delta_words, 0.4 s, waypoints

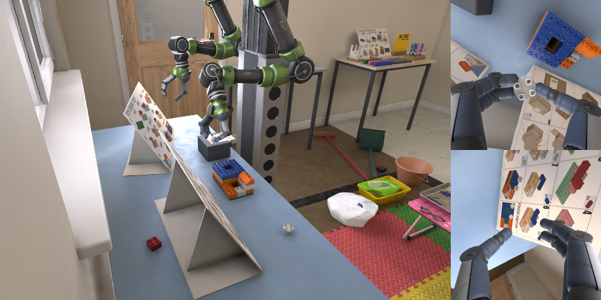R -256 453 1394, -44 84 -32, -77 -54 -34, 46, tips 0 -32 146, 12 31 147, -12 32 147. L -45 493 994, -20 97 -16, 72 3 -69, 24, tips 0 20 128, 12 -19 130, -12 -22 130. Base. Camera 660, 0 47 88, 100 -1 0

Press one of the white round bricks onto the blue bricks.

R right 1t500500500i500500500m500500500 L right 73 down 63 away 20 tipaway 8 cw 37 tipright 28 close 15t500490495i500509496m500512493 B500500500
